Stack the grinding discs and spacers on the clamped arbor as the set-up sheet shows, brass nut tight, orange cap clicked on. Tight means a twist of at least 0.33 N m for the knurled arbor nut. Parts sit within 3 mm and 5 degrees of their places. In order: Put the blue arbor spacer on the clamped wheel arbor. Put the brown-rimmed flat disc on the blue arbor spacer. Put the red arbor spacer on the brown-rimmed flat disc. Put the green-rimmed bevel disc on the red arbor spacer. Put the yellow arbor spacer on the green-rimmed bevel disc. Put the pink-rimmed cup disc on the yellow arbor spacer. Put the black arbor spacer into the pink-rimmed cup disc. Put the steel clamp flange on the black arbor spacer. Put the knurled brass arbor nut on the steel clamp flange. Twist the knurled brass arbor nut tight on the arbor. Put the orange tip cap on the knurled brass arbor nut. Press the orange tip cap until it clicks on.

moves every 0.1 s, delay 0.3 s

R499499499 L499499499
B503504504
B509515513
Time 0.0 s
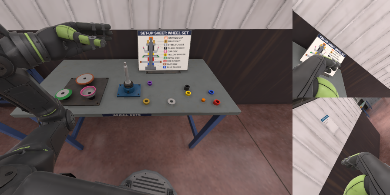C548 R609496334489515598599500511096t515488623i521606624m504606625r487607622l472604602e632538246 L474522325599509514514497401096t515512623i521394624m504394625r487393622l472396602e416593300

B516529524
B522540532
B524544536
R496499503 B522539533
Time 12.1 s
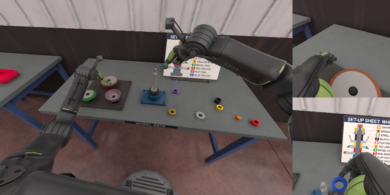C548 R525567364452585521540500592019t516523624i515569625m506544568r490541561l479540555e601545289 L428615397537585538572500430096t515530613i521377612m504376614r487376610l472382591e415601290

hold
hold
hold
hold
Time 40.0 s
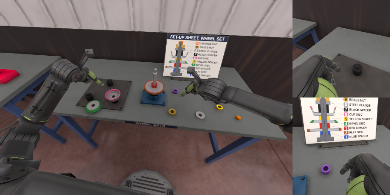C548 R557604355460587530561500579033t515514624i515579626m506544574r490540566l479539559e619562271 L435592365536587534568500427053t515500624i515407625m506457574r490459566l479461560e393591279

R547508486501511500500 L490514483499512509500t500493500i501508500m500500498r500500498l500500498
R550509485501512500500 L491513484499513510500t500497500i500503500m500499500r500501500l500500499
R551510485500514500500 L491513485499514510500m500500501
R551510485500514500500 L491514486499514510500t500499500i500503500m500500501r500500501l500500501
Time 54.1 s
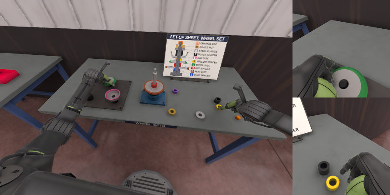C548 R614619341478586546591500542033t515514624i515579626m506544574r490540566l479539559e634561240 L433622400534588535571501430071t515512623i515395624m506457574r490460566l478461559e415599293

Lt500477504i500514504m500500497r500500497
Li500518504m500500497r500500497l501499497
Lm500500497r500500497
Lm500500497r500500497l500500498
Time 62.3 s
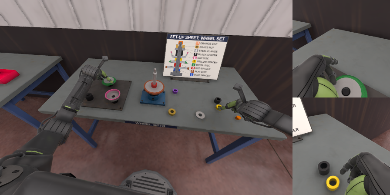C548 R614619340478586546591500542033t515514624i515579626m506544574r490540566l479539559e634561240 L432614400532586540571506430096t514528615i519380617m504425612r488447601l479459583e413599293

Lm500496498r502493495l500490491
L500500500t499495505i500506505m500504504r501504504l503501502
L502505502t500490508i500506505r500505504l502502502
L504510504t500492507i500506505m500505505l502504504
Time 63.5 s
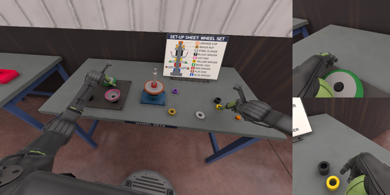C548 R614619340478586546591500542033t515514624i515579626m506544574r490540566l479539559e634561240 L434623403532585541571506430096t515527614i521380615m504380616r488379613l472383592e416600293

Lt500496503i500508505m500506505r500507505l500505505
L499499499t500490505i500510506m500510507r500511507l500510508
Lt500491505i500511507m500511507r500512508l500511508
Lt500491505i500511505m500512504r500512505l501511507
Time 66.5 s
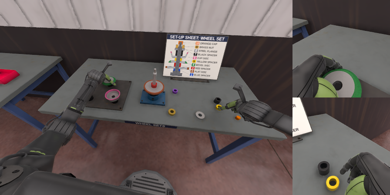C548 R614619340478586546591500542033t515514624i515579626m506544574r490540566l479539559e634561240 L435622402532586540571506430091t515511623i521403626m504406626r488407622l472405607e416600293

L502497498
Lt502488502i499511501m500503500
hold
hold
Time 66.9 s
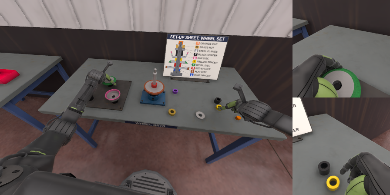C548 R614619340478586546591500542033t515514624i515579626m506544574r490540566l479539559e634561240 L436621402532586540571506430091t513510624i522402626m504405626r488407622l472405607e416600293

L500494499
L500489499
L500483499
L500479499
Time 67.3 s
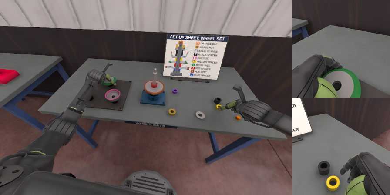C548 R614619340478586546591500542033t515514624i515579626m506544574r490540566l479539559e634561240 L436621402532586540571506430089t514509623i521403626m504406626r488407622l472405607e416600293

L504473495500502500500
L511468491500504500500
L519465486500506500500t502490503i499511502
L526464481500508500500
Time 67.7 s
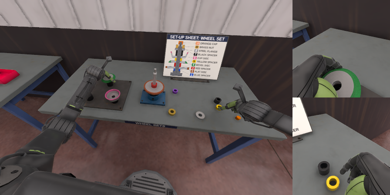C548 R614619340478586546591500542033t515514624i515579626m506544574r490540566l479539559e634561240 L436614402532586540571506430089t514509623i521403626m504406626r488407622l472405607e416599294

L529466478500509500500t502484504i499516501m500507500r500504500l500504502
L531468477500510500500i499516500r500505500l500505502e499493505
L533470477499512500500
L533473477499512500500t499488500i500502499m500503499r500499500l500499500
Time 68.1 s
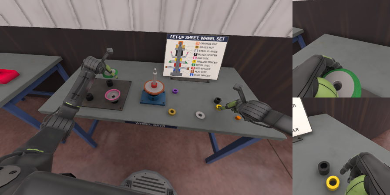C548 R614619340478586546591500542033t515514624i515579626m506544574r490540566l479539559e634561240 L446600395536585537564506423091t515511623i521403626m504407626r488407622l472405607e415596296

L534474476500512499500t499489499i501501500
L527479480500509499500t499505497i501491500m500496500
L513489490t499516498
Lt500509498i500493499
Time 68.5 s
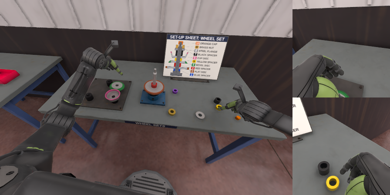C548 R614619340478586546591500542033t515514624i515579626m506544574r490540566l479539559e634561240 L463586384542586530548506413056t515488627i520419626m504414625r488410622l472409609e417593299

L498500500500501500500t500502499
hold
hold
L499499499
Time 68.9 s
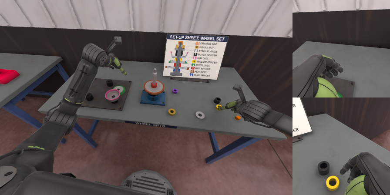C548 R614619340478586546591500542033t515514624i515579626m506544574r490540566l479539559e633561240 L466583381544585528545506411073t515498625i521410626m504410625r488410622l472409609e418593300

Lt500501500i500498500m500502499
Lt500505500i498494500m500517494r500510498l501502501
Lt500510500i496489500m501535479r500530488l503524501
Lt500510499i495489499m502541458r501546465l507548485
Lt500510498i496494499m502527457r502538454l506547461
Li498495499r502517460l502526455
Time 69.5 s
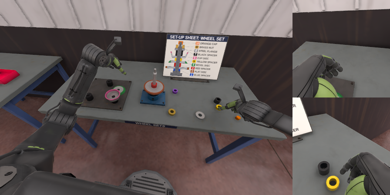C548 R614619340478586546591500542033t515514624i515579626m506544574r490540566l479539559e634561240 L466583381544586528544506411072t515498625i521408625m504415624r488412621l472409609e418593300

Lr501504479l500504468
Ll500497488
Lt500501500r500500498l500499496
Lt500496501i500504501r500500498l501500497
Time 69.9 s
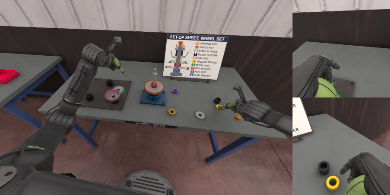C548 R614619340478586546591500542033t515514624i515579626m506544574r490540566l479539559e634561240 L466583381544586528544506411069t515511623i515396624m506456577r490460575l479463574e418593300

L499501500500502501500t500482502i500518502
L498504501500504502500
L496508502501508503500t500487500i500513500
L496512503501512504500t500489500i500511500
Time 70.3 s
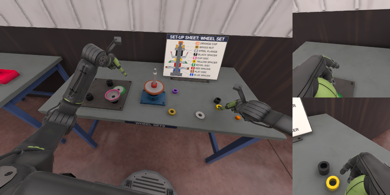C548 R614619340478586546591500542033t515514624i515579626m506544574r490540566l479539559e634561240 L466583382544586528544506410068t515510623i515397624m506456575r490460566l479461560e417593300

L495514503501515506500t500498500i500501500
L495514503502516507500t500491500i500508500m500500498r500499499l500500499
L496513503502517506500t500496500i500505500m500501500r500499500l500500501
L496513503501517506500t500497500i500505500r500500501l500500501
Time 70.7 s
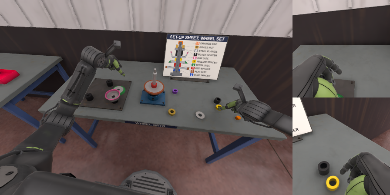C548 R614619340478586546591500542033t515514624i515579626m506544574r490540566l479539559e634561240 L465587383543587523533509406042t515493624i515415625m506456575r490460566l479461559e415593299

L496512503501517507500t500497500i500502500m500500501
L497511503502517507500t500494499i500507499m500500499r500500499l500500499
L497511503502517507500t500501500i500501500m500500499r500500499
L497511503501517507500t500499500r500499500l501500500
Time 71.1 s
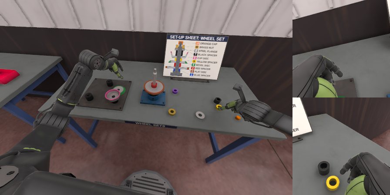C548 R614619340478586546591500542033t515514624i515579626m506544574r490540566l479539559e634561240 L463594384538592513504513401032t515487625i515422626m506457575r490460566l479461560e411592297

L497510503501517507500t500501500m500500501r500500501
L498510502501517507500
L498511502502517507500
L498511502502517506500
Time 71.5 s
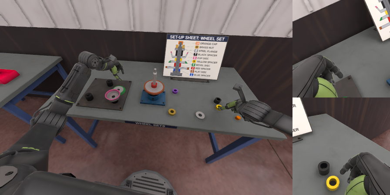C548 R614619340478586546591500542033t515514624i515579626m506544574r490540566l479539559e634561240 L462599386531595507480514403029t515485624i515424625m506457574r490460565l479461559e410590298

L497511502501517506500
L498511502501517507500
L498512501502517507500
L498513501502517507500
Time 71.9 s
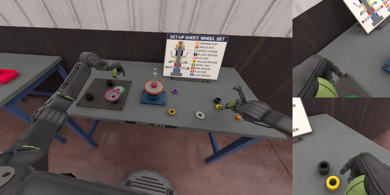C548 R614619340478586546591500542033t515514624i515579626m506544574r490540566l479539559e634561240 L461605387521598502452512413029t515484624i515423626m506457575r490460566l479461560e412587301

L498513501502517507500
L498514502501517507500
L498514501501515507500
L499513501501513506500
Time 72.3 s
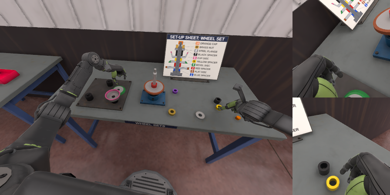C548 R614619340478586546591500542033t515514624i515579626m506544574r490540566l479539559e634561240 L460611388511599499430507429029t515484624i515423626m506457575r490460566l479461560e415585304

L499510500501510504500
L499506499501506502500
L499504499501503501500
hold
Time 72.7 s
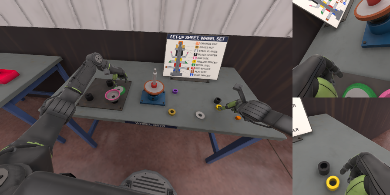C548 R614619340478586546591500542033t515514624i515579626m506544574r490540566l479539559e634561240 L459617388502600499417501444029t515484624i515423626m506457575r490460566l479461560e419583307

hold
R493497499500499500500t500502500i500498500 L499504498
R485495498500497500500t500505500i500495500 L499509497
R474491497501494501500t500501500i500499500 L498512497
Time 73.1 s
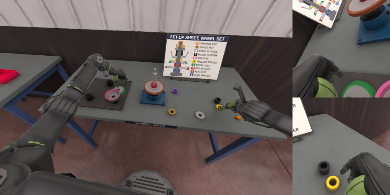C548 R614619340478586546591500542033t515514624i515579626m506544574r490540566l479539559e634561240 L459619389500600500414500449029t515484624i515423626m506457575r490460566l479461560e420583307

R463488496501491501500t500501500i500500499 L498513498
R456486495501489501500i500501500 L499511498
R453486495501487501500 L500507499
R452486495501485502500 L503503500
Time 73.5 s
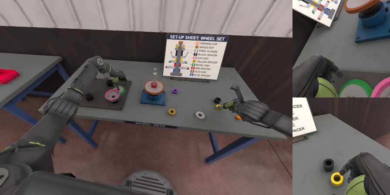C548 R606617340475586545588501548029t515517624i515577626m506544574r490540566l479539559e633561241 L458624388500600500414500449029t515484624i515423626m506457575r490460566l479461560e420585306

R452485495501484502500 L507500500
R453485495502483502500 L512498501
R452486495502483502500e496498514 L516498501
R453486496501483502500 L517499501499500501500
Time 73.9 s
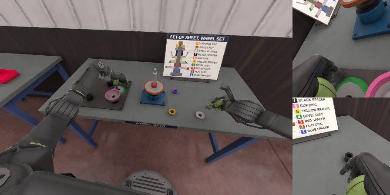C548 R588612338466585540578502563029t515517624i515577626m506544574r490540566l479539559e633562244 L459627388500600500414500449029t515484624i515423626m506457575r490460566l479461560e421586306

R453485496501482503500 L516500501498500503500
R453486495502483503500 L513501501497500505500
R452485495502483502500 L510501501497500507500
R452485496501484502500 L507502501496500508500
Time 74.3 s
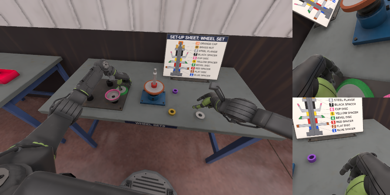C548 R566606336454583532560502580029t515517624i515577626m506544574r490540566l479539559e631561250 L465627389500600499414499449030t515484624i515423626m506457575r490460566l479461560e424585308

R452485496501484502500e486498527 L504501500496500507500t500499501
R453486496502485502500e485496527 L501500499498500504500
R454487495502487501500 Lt500499500
R458487496501490501500
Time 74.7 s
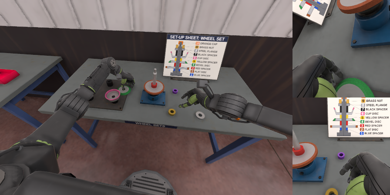C548 R545600334445581521537502593029t515517624i515577626m506544574r490540566l479539559e627562259 L469628390490599494414488449030t515485624i515423626m506457575r490460566l479461560e431582311

R466489497501492501500
R477492497500495501500 Li499499500
R487495497500497501500
R494497499
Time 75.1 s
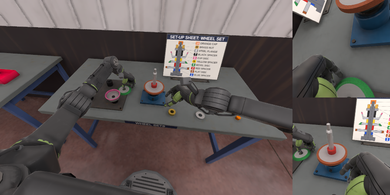C548 R525594332440579511518500598029t515517624i515577626m506544574r490540566l479539559e619561271 L470628389487599492415484450029t515484625i515423625m506457575r490460566l479461560e433581312

Li500499500
hold
hold
L499500499499500501500t500489500i500510500
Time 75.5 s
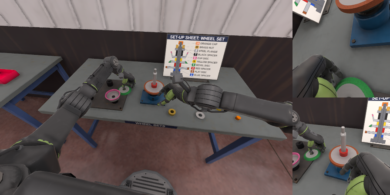C548 R518592331439579508513500599029t515517624i515577626m506544574r490540566l479539559e616560275 L470628389487599492415485450029t515484624i515423625m506457575r490460566l479461560e433581312

L498500498499500502500t500495500i500505500m500500499r500500499l500500499
L498501498t501490498i501510498m500500497r500500497l500500498
Lt501486496i502514496l500500497
Lt501485496i502515496m500500497r500500497
Lt501483496i502517496m500500497r500500497l501500497
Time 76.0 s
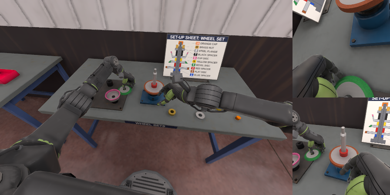C548 R518592331439579508513500599029t515517624i515577626m506544574r490540566l479539559e616560275 L470628389486599491415483450022t515479625i515427626m506457574r490460566l479461560e433580313

Lm500500497r500500497
Lm500500497r500500497l501499498
Lm500500497r500500497l500500498
L500499499
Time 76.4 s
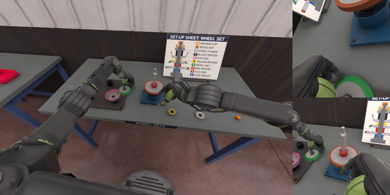C548 R518592331439579508513500599029t515517624i515577626m506544574r490540566l479539559e616560275 L469628389485599491415483450020t515478624i515428625m506457570r490460562l479461556e433580312

L500497499t502483496m500500497r500499497l500500498
L500494499
L500489499
R500499498 L500485499m500499498r499499499l500499499
